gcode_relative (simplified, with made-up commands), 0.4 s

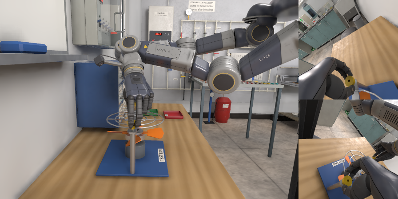R 573 -115 173, 0 0 -100, -54 84 0, 19, tips 14 30 123, 24 64 125, 5 65 125, -10 42 56, -22 42 51. L 573 124 172, 1 0 -100, 29 -96 0, 20, tips 15 -30 124, 23 -65 125, 6 -64 125, -10 -43 56, -22 -42 51. Base. Camera 521 693 359, 1 -98 -21, -100 -1 2

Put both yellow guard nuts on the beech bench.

T1 G91 G1 X-1.3 Y-1.2 Z15.9 A0.2 B0.1 C-7.1 S4.1
T2 G91 G1 X-2.0 Y3.2 Z16.3 A0.0 B0.1 C-5.4 S4.8
T2 M100 (thumb) -0.6 2.5 1.0
T2 M100 (middle) 0.4 -0.8 1.1
